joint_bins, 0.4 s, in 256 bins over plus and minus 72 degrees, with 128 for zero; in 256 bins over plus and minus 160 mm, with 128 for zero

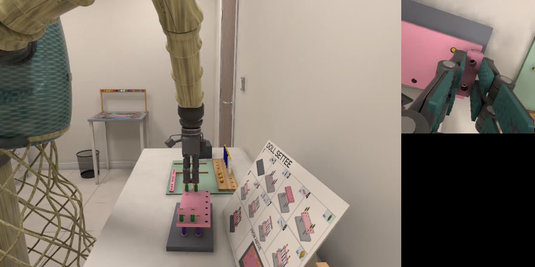R joints 113 41 32 120 -95 -45 88, 591 -238 132, -1 0 -100, 27 96 0, 17. Torso joints 826. Base. Camera 412 -1042 493, 25 94 -25, 97 -25 0

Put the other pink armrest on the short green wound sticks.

128 133 128 129 127 133 124 0 128 128 128 128
